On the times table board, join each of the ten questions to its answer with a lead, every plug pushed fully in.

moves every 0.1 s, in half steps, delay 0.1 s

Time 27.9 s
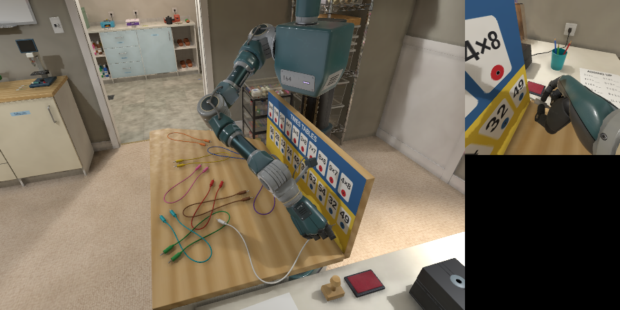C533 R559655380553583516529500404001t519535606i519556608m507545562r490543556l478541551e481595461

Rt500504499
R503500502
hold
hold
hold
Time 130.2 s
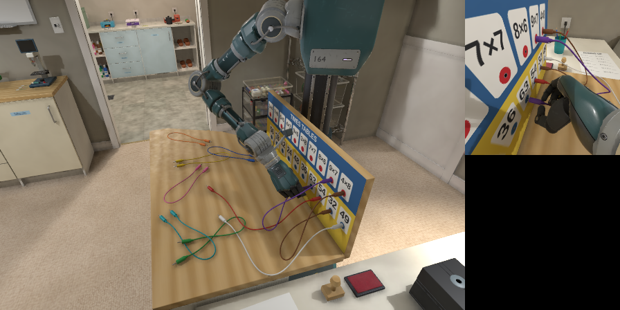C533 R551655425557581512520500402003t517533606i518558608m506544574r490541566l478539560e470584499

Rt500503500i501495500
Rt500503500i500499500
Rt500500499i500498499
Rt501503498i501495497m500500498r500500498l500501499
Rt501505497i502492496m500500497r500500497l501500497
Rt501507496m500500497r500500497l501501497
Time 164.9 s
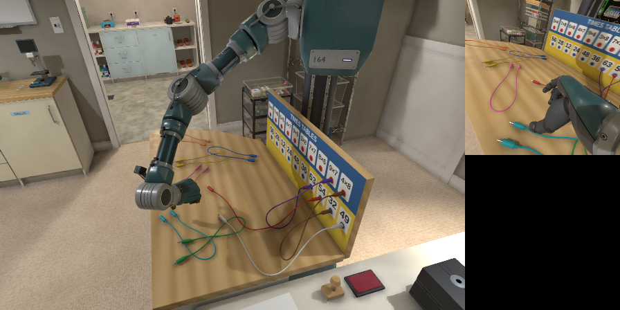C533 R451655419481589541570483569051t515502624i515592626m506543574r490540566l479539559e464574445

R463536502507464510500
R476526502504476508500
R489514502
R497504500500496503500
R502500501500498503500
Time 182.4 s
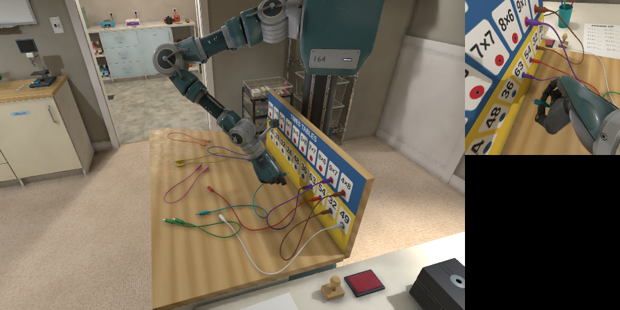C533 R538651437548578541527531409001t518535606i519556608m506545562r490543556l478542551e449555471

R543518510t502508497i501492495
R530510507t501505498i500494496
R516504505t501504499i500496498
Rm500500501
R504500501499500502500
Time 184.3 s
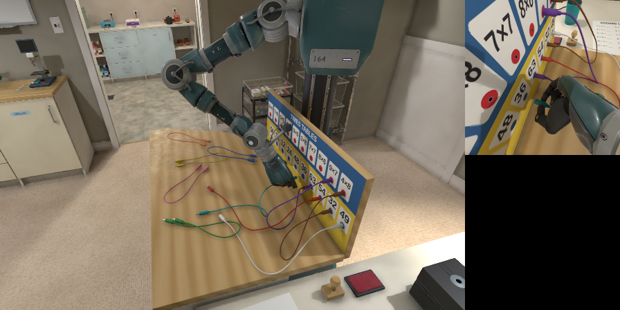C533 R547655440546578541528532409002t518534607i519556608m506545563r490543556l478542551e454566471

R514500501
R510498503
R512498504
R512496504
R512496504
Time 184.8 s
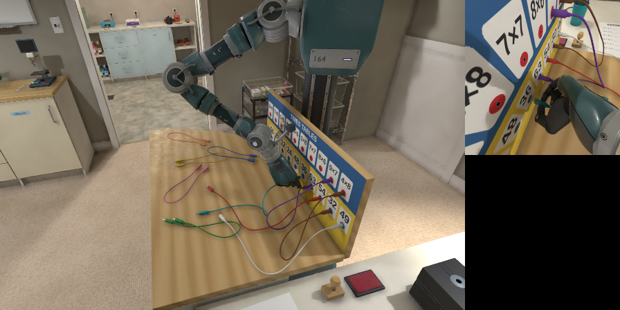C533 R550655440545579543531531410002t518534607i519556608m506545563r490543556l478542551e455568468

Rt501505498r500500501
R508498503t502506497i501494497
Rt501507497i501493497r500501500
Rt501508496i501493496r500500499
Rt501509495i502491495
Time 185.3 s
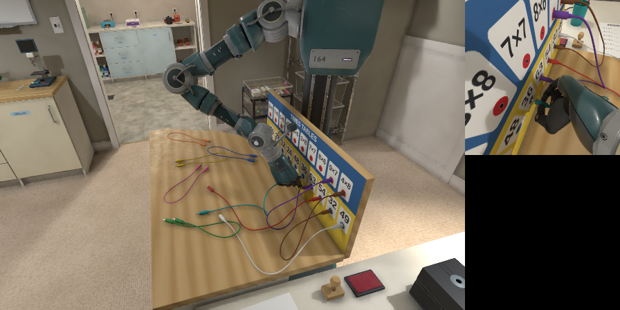C533 R550655440545579543530531410001t519535606i519556608m506545563r490543556l478542551e455569468

R514500505500504500500t502516491i503485490r500499500
R521498509500510500500t503521487i505480486
R529498512500514500500
R532498511498514499500i505479485r500501500
R534496511500512497500t505521487
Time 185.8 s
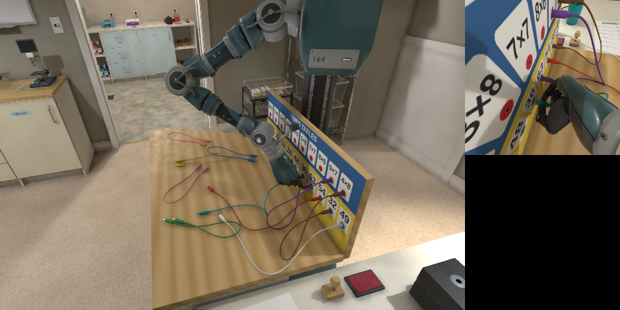C533 R552655440547579539523532408000t516536606i518557608m506545563r490542556l478542551e456571472

R534496511500510497500t505521487m500500499r500501499
R534496511500508497500
hold
R516496505501496498500
R503496500501490498500
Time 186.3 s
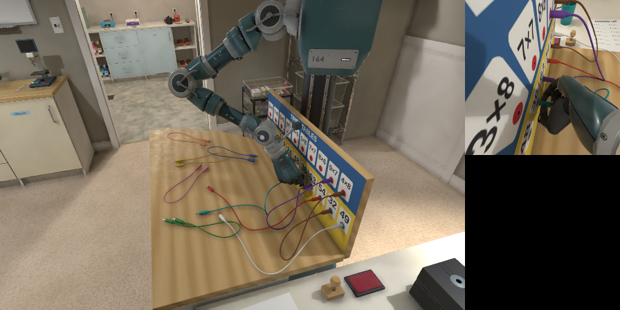C533 R554655441550579535517531407000t513536605i519556608m506545562r490543556l478542551e458574476

R501498498500490500500
hold
hold
R502500501500500500500
hold
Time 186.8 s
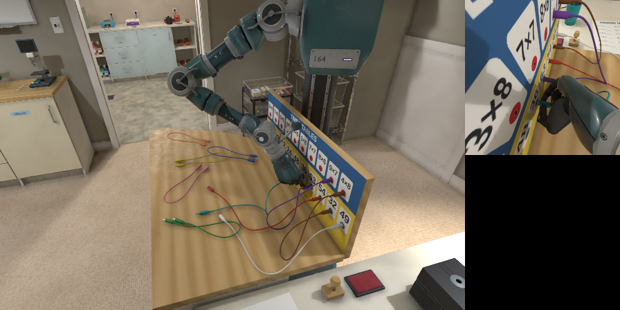C533 R554655441548579538522531408000t515536606i519556608m506545562r490543556l478542551e457573474

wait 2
Rt505520487i505480486
Rt502510495i502490494
Rt500499500i500499500
R502500501i500501500
Rt500499500i500502500
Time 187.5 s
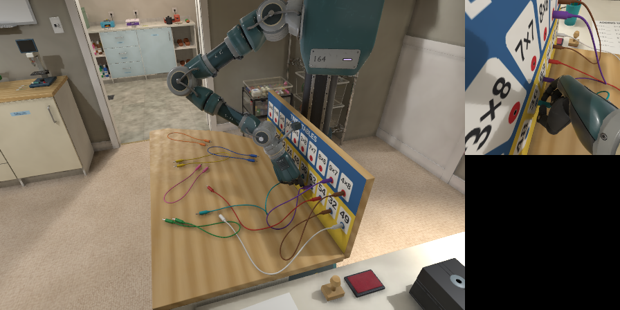C533 R553655441548579538522531408001t515535606i518556608m506545562r490543556l478542551e457572474

Rt500498500i500502499
Rt500497500i499503500
Rt501491501i499509499m500499505r500499502l500500502
Ri499510499m500499506r500498506l501498505
Rt502498500i499510500m500500506r500499504l500499503
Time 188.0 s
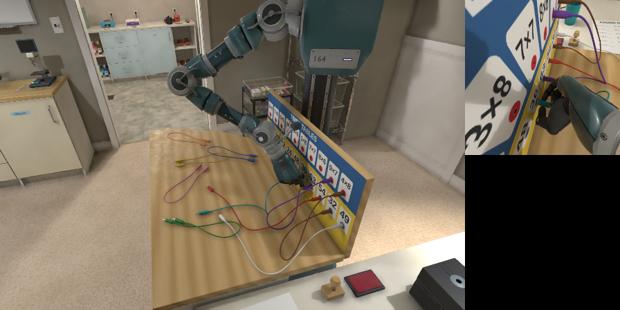C533 R553655441548579538522531408008t515530606i518561608m506545564r490543556l478542552e457572474

Ri499508500m500500506r500497504l500498505
R496500492m500500503r500498504
R484500491501500498500i499505501m500500503l501499503
R476502492501502498500i499502501m500499504r500500502
R475502493i500501501m500499503r500500502l501500501
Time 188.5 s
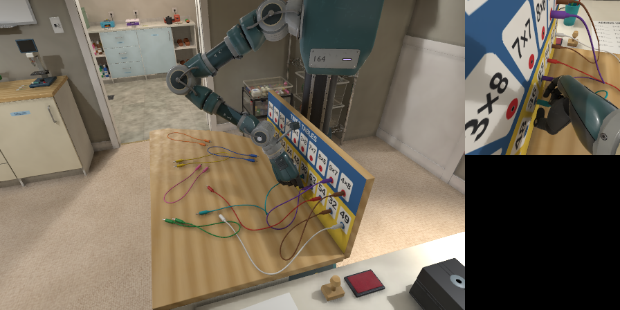C533 R552655441549579538522531407014t517528606i517570607m506544572r490539564l478539558e456571474

R482502497500502500500i500499500
Ri500496500r500501501
hold
Ri500497500
hold
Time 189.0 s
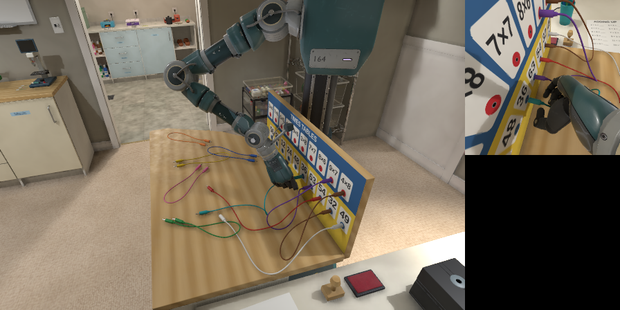C533 R548655440550578537520531407013t517528606i517568608m506543574r490540566l479539559e455568475

Ri500499500
hold
hold
R504500501
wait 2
Ri500499500
Rt501504500i501495500
R503500502500502500500
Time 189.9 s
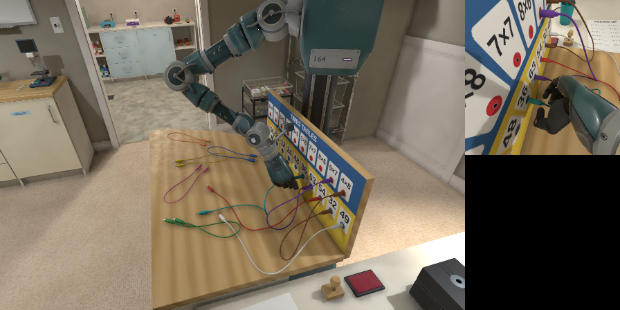C533 R548655440550578537520531407011t517528606i517566608m506543574r490540566l479539559e455569475

Rt500504500i500495500
Ri501495500
Rt500502500i501495500
Rt500502500i501495500
Rt500503500i500495500
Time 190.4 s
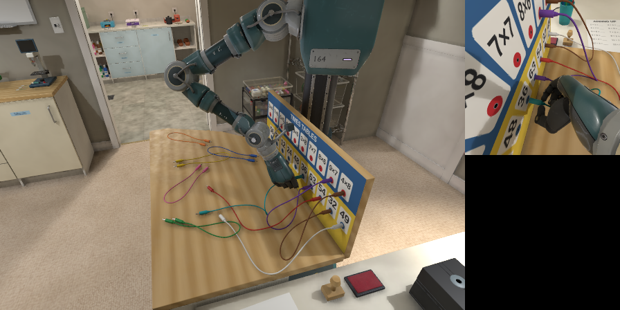C533 R548655440550578537519531407002t518533607i519557608m506543574r490540566l479539559e455569475

Rt500502500i500500499
Rt500502498i500497498m500500499
Rt501504497i501495497m500500497r500500498l500500498
Rr500500497
Ri501495498m500500497l500500497
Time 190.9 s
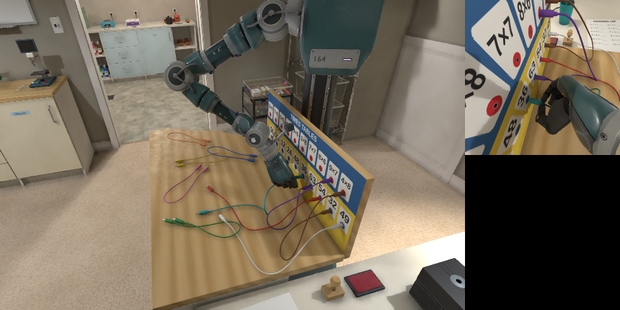C533 R548655440550578537519531407000t518535606i519555608m507543572r490540565l479539558e455569475

R509500502500500503500t501505498m500500497r500500497
R513500502i501494497r499501498l500501498
R516500505t501506497i501493497
R518498506t501507497
R519498505t502508497i502492496
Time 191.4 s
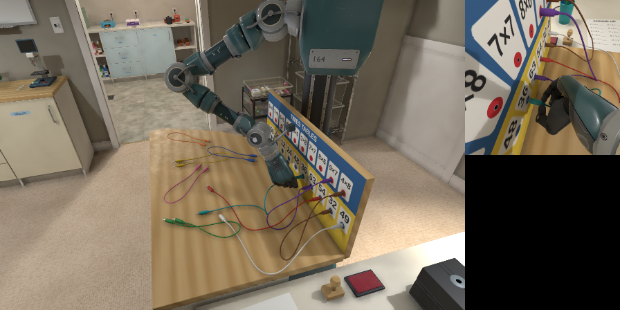C533 R548655440549579537519531407000t517535606i519555608m507543569r490541561l478540555e455570475

R519498505
R518498506t503509496i502491495m500500499
Ri500490495r500500499
Rt504510495
Rt504510495i500489493
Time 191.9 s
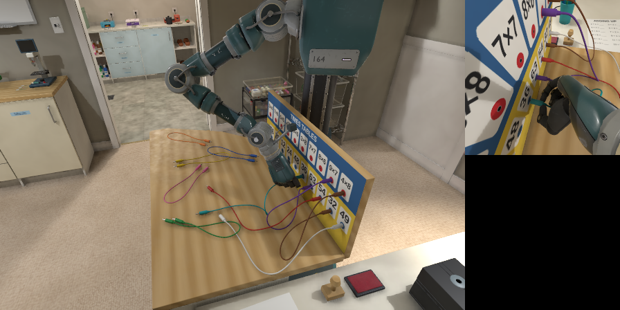C533 R549655440549579537519532407000t514535606i519554608m507543568r490541561l478540555e456570475

hold
R513498502t505511495i502488493m500501499r500501499l500500499
R521496506500498497500
R524496508t505512495i500487492
R524496508
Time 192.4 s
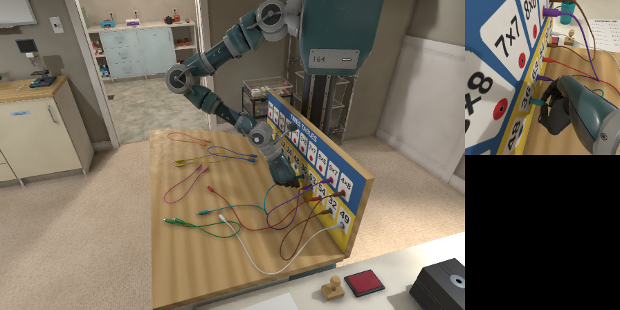C533 R550655440549579537519531407000t512536604i519555608m507544567r490542560l478540554e456571475

R524496508500500497500t507513494i503486491m500500499r500500499
hold
Rt507514493i503485490m500500499l501501499
hold
Rt507515493i503484490m500500499r500501499
hold
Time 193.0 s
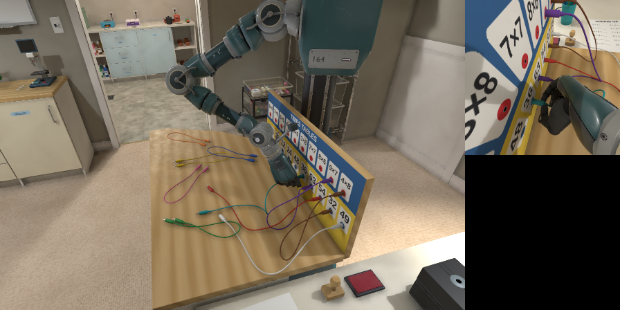C533 R551655440550578537520531407000t512537604i519555608m507544566r490542559l479541553e456571476

Rt507516492i503483489m500500499l500500499
hold
R515496506t508517491i504482488m500500499r500500499
R511496506
Rt508518490i504481487r500500499
hold
Rt508519489i505480486m500501499r500501499l500501499
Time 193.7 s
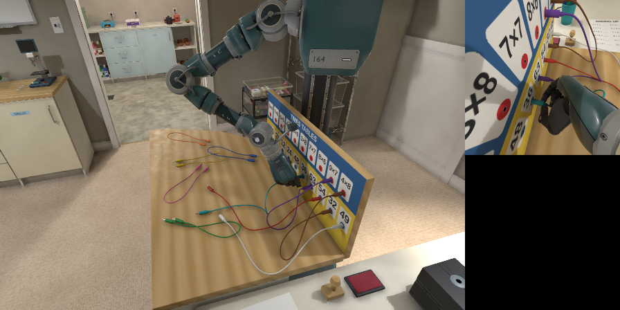C533 R551655440550578537520531407000t512537604i519555608m507544564r490542557l478541552e456571475

hold
R503500502500500500500
hold
Rt508520488i505479485m500500499r500500499
hold
R502500501
hold
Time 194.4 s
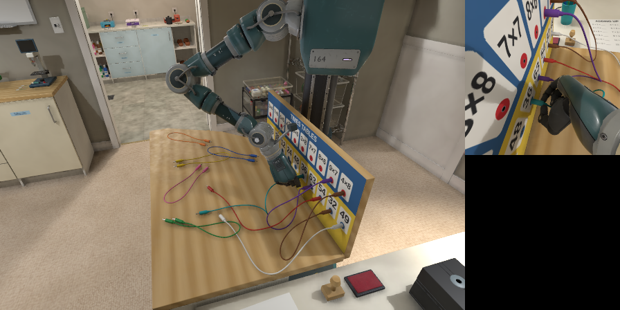C533 R551655440550578537520531407000t513536605i519554608m507545563r490543556l478542551e456571475

hold
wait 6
Rt506519488i504481486m500500501
R502500501t505510495i502492493m500499504r500500503l501498502
Rt504498500i499506498m500498508r500496505l501497504
Rt504493501i498512500m499500506r500498508l501498507
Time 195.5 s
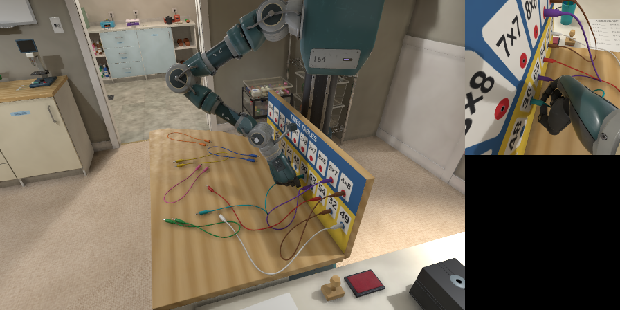C533 R550655440550578537520531407000t513536605i519554608m507545564r490543557l478541552e456571475

Rt503491502i498512501m499501505r500499506
Rt503491502i499507501m500501503r500500504
Rt501497501i500502500l500500502
Rm500500502r500500501
R497492500t499502500m500499502
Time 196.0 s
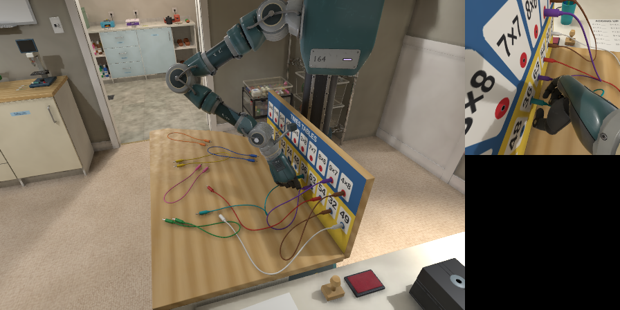C533 R550655440550578537520531407015t518526607i517567608m506545572r490540565l479539559e456571475

R490478500
R472464494499496502500
R447454487498488503500i500499500
R432454481498474506500t499494500i499505500
R431464478496460509500t498488502i498511500e474426475
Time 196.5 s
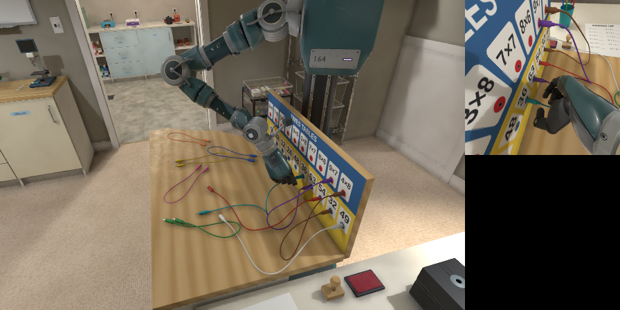C533 R544649439548579538523530407012t517528607i517567608m506544574r490540566l479539560e452562475

R434476478494450511500t497486505i498515506e482442474
R431478478492442511500t498485512i499516515
R428476476489434512500t499486514i499513515
R425474473487428510500t503490511
R422474473487426510500t502495505i500503503
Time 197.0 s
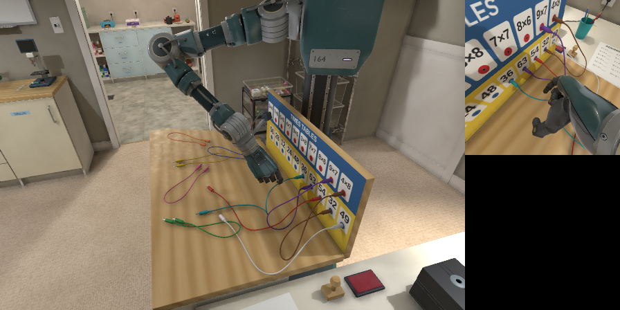C533 R524642433521586547558528424044t514507620i515589623m506544574r490540566l479539560e447547469

R421474472484426508500
R419478474484426505500
R419484474486428502500t498500500
R419490474489428502500
R422494473490428500500e503494470
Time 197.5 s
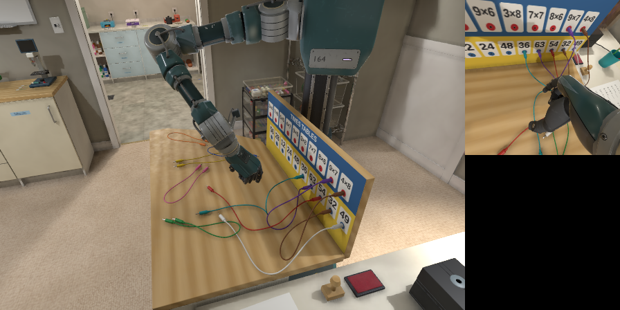C533 R501636425487592537592525470051t516502625i515592625m506544574r490540566l479539560e446542467

R424500475494428498500
R425508473498428499500
R425514476501428498500
R427520474506430499500
R428526476509432502500
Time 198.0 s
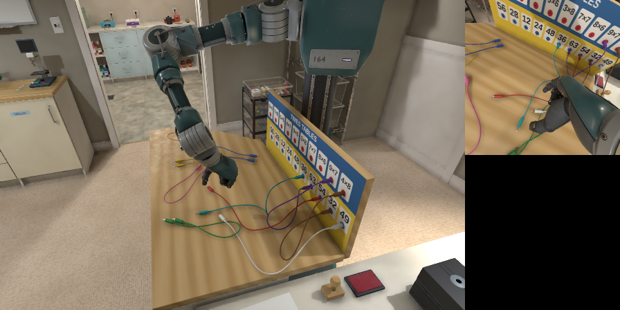C533 R480637417471594519592523531051t514502625i515592625m506544574r490540566l479539560e447542458

R431534478511434506500e520516437
R433540479511434508500
R433542479513434512500
R433544479512434514500
R433546479511436516500
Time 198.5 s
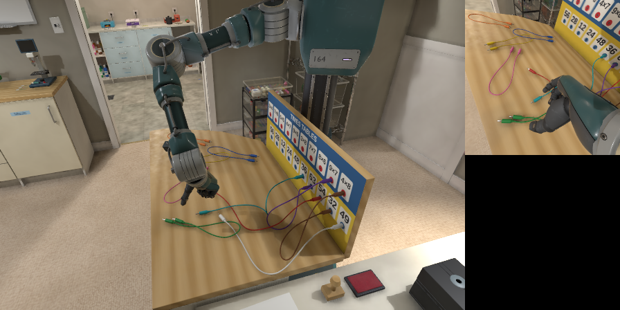C533 R461646410459591507558520579051t514502625i515592625m506544574r490540566l479539560e453547444

R435548480508436516500
R439546481506440515500e523522467
R449542484505450514500e521520473
R461536485502464511500e517518481
R473528492500474507500
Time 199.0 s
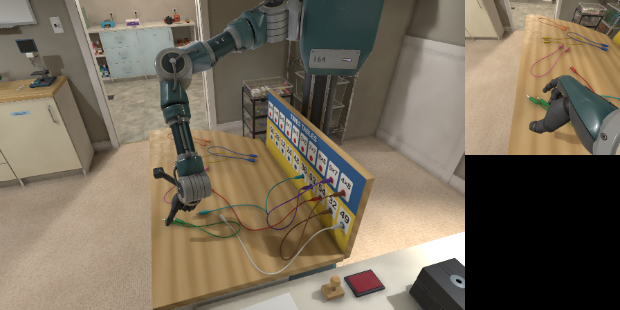C533 R444658404449586490508516598051t514502625i515592625m506544574r490540566l479539560e459553434

R485516496499484504500
R497506500
hold
hold
R500500503
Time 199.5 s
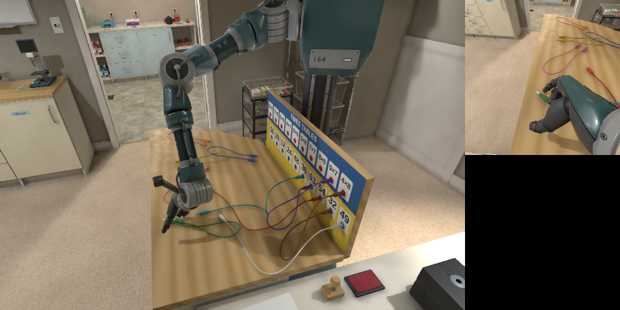C533 R440662403448584483495516599051t514502625i515592625m506544574r490540566l479539560e460555433

R498506509
R496514515497500500500
R498518513
R498516509
R502516501
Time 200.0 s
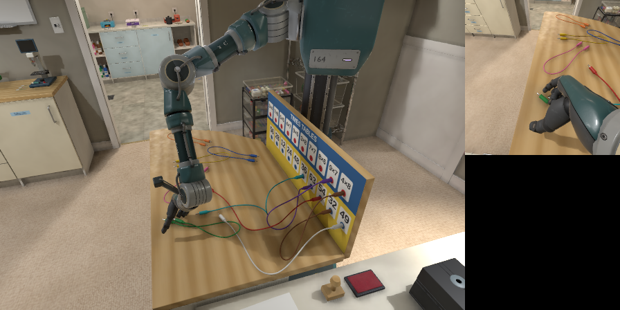C533 R439665405448584482495518598051t514502625i515592625m506544574r490540566l479539560e460556434

R502514501
R503510500
R502506497
R504502491
R505500484
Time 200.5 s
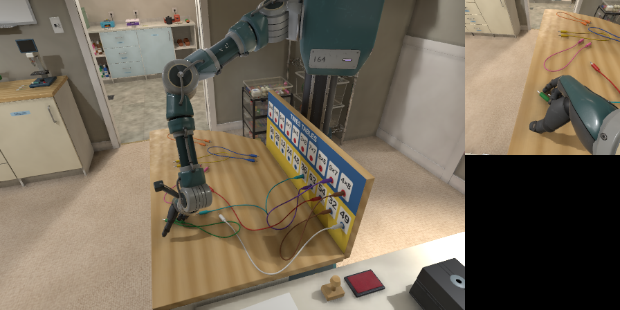C533 R439668404448584482495518598051t514502625i515592625m506544574r490540566l479539560e462559433

R504498475
R506498469t501501500i500498500
R505498466t501504496i500492491
R503498470t501508490i500489485
R501496478t501511483i501489484
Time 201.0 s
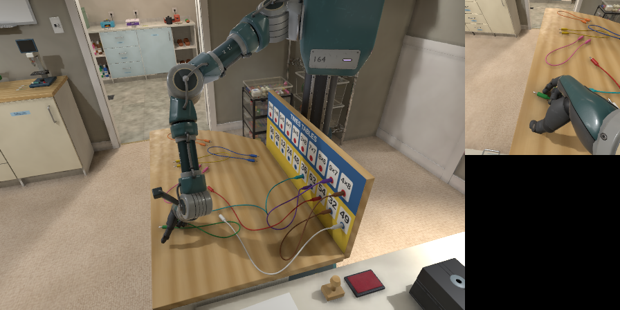C533 R440668397448584482495517598043t516506623i515585620m506544574r490540566l479539560e465561429

R501494488500502500500t500509486i501490491
R506492502504510498500t500511492i501490497
R509492514511520496500t501511497i501494499
R513494525514524495500t502510499i501495500
R517496531514522495500t500501500i500498499
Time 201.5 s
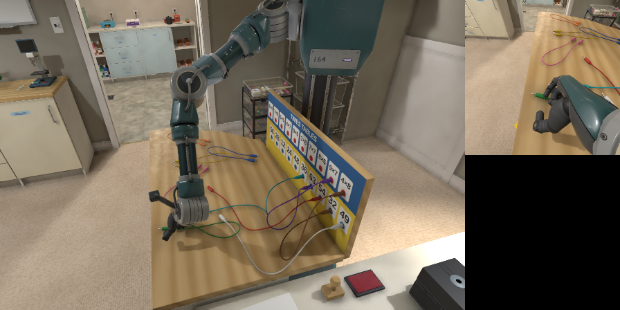C533 R440667397448585492504512599018t517524606i517570608m506544574r490540566l479539560e468562427

R519496532511520496500t499503499i501491497m500500498r500500498l500500498
R517496531509518494500t499497500i500497500m499500500r500500501l501500500
R515496529508516496500t501502500m500500501r500500501l500500501
R514496528508514496500t501505498i501496499m500500499r499500500l500500499
R513496522505512496500t501501500i500501500m500500501r499500500l499500500e500500500
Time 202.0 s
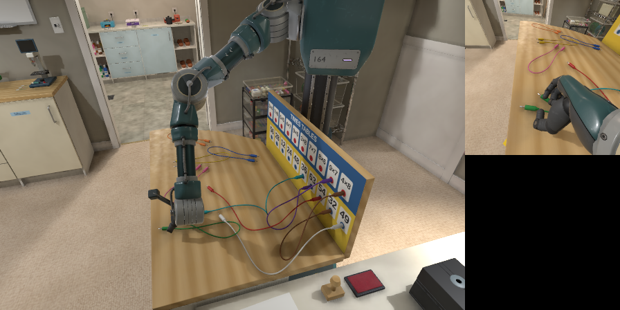C533 R444667405452587507521503598013t517526606i518565607m506543574r490540566l479539560e468564428

R509496517502508497500t500500501m500500501l500500501
R507498510501504498500t500499501m500500501r500500501l500500501
R506498509501504498500
hold
hold
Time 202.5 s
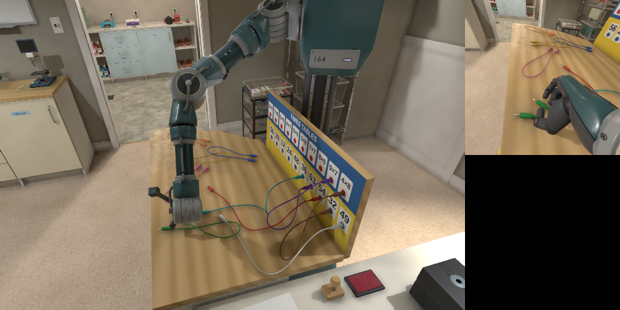C533 R446666408455588512527500596012t517528606i518566607m506543574r490540566l478539560e467564428

hold
R505504506
R511514516502498501500
R510524520
R508526513
R504524505
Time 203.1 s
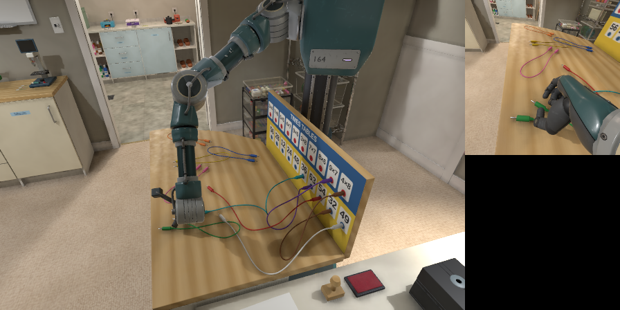C533 R447669410454588513526500597012t517528606i518566607m506543574r490540566l478539560e468566429

R503520502
R503516502
R503512502
R502508501t500505500i500496500
hold
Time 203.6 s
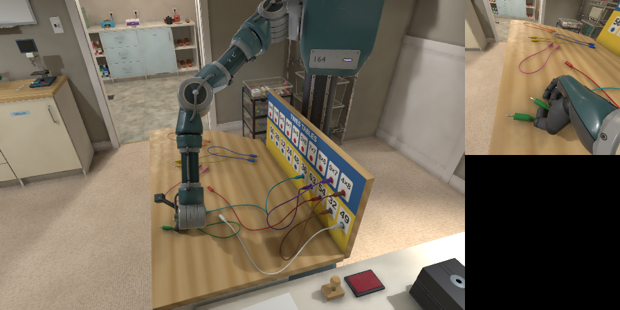C533 R447675411454588513526500596012t518528606i518566607m506543574r490540566l478539560e471570428

Ri500496501
R502504504i500496500
Ri500496500
Rt499502500i500496500
Rt499503501i500496501
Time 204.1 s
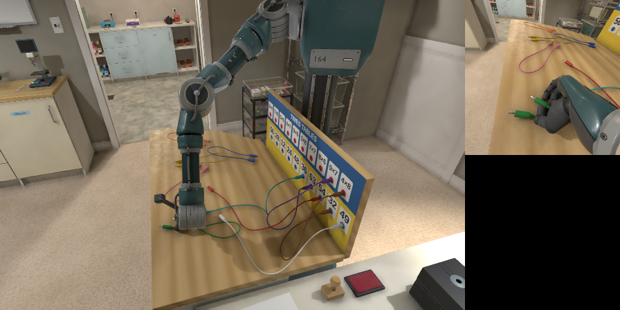C533 R447675411454588513526500597005t518532606i518560607m506543574r490540566l478539560e472570428

Rt499504501i500496501
Rt499500500i500500501
Rt500504498i501496498m500500499r500500499l501500499
Rt500508496i501493496m500500497r500500497l501500497
Rt500510496i501491496m500500497
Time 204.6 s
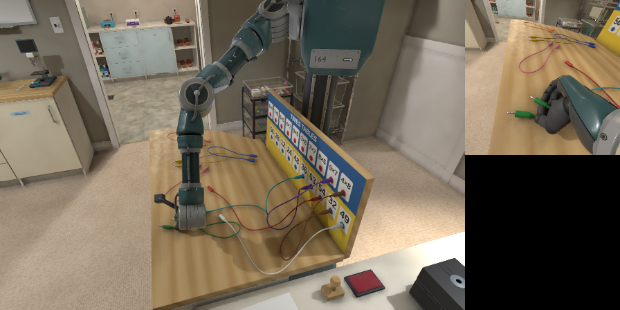C533 R447675411454588513526500596002t519533606i519558607m506543574r490540566l478539560e472570428

Rm500500497r500500497l501500497
Rm500500497r500500497
R502504501m500500497r500500497l501500498
Rm500500497r500500497l500500498
hold
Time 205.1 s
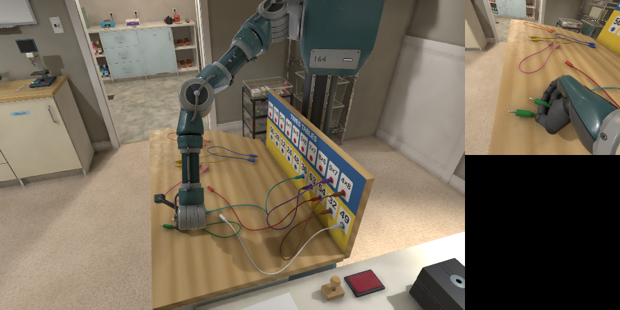C533 R447675411454588513526500596000t518535605i519557607m506543569r490540561l479539555e472571428

Rm500500497r500501497l500501498
hold
Rm500500497r500501498l500501498
hold
R503498502
R503488500m500501499r500501499l500501499
R503470500
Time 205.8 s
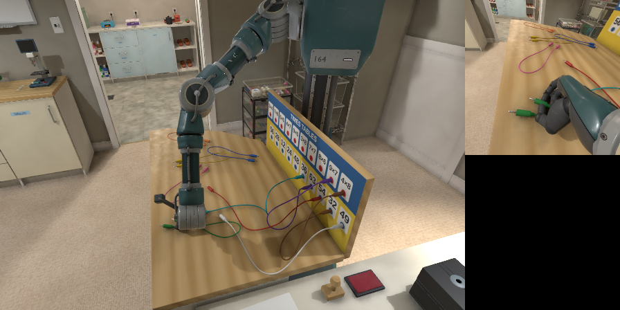C533 R447675411454588513526500597000t518535606i519556607m506543564r490541557l478541552e472570428

R504450501t500506498i501494497m500501499r500501499
R508432503500506500500t501504499i501496498r500501499
R514414501500514500500
R526396495500530503500t501505498i501495498m500500501e464440515
R543382493504548505500t501506497i501494497e470440510
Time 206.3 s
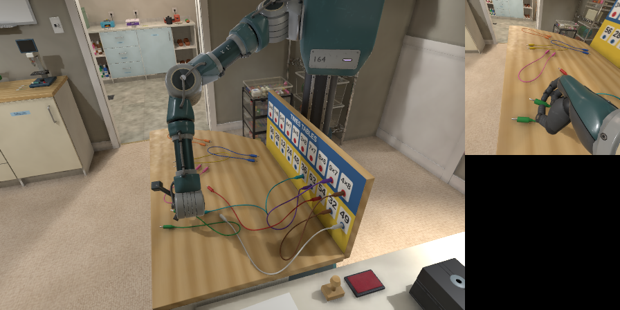C533 R449661411455588514530500595001t517535606i519557608m506545562r490542556l478542551e463560432

R556374490504560505500t501507497r499501500e473444512
R560372490505566506500t501508496i501493496
R559372492506568505500t501509496i502492495m500500499
R556372492506568505500i502491495
R547368491506568502500e476452532
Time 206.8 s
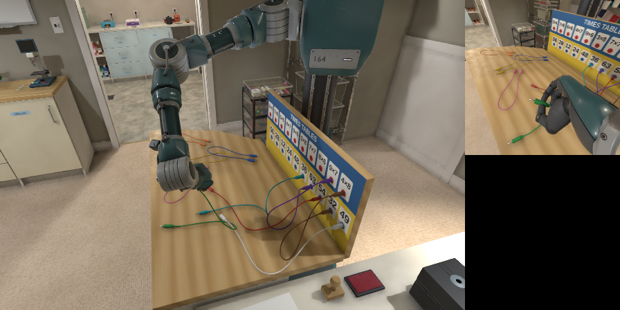C533 R462629409464586537573500569000t517536606i519556608m506545563r490543556l478542551e455546438

R537362491506568502500
R524356491508566503500
R510352493509564502500
R496352492507562500500e482454549
R482354494506558499500e489456544
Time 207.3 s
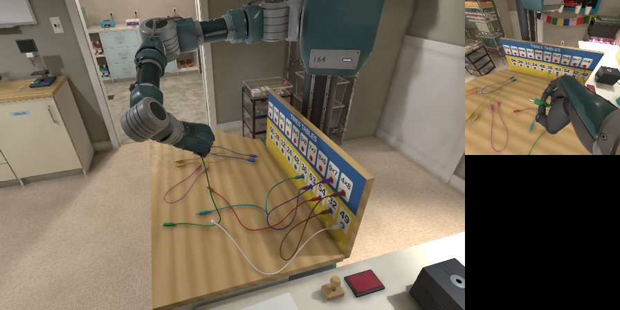C533 R470594407489582556598501518000t517536606i519556608m506545562r490543556l478542551e449533450

R473354492506554499500e491462541
R469356494507552498500e495466534
R474362495507552498500
R481374498506552499500
R490394500506550499500
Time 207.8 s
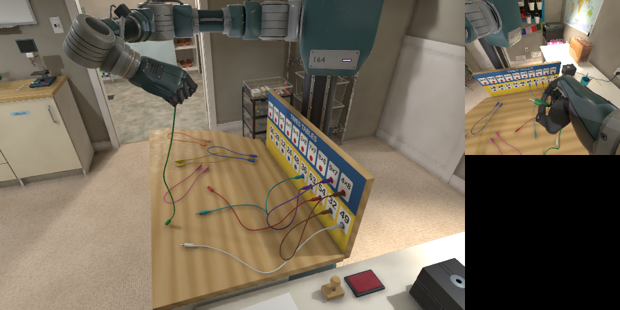C533 R465557405518580558595500470000t517536606i519556608m506545562r490543556l478542551e446523461

R497416500504544498500
R504430498502538497500i501492495
R508438493502536497500t501505498i500494497
R512442487501538498500t501504498i500496497
R519448482501538498500m500500501
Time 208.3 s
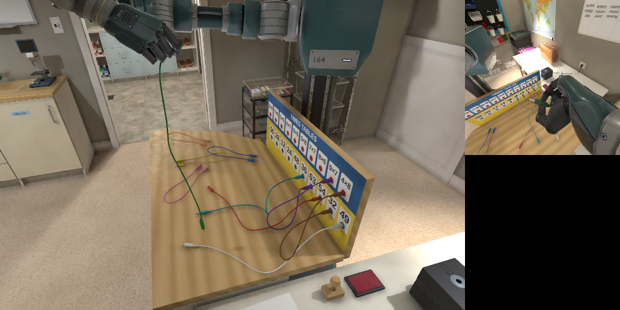C533 R464535404540577549577500436000t517535606i518556608m506545562r490543556l478542551e446520468

R521458479501538498500
R524472475500536500500e500494520
R522488474500536500500e499500524
R524508475500534500500i501495498e499506527
R528532476500532500500t501505497i501494497
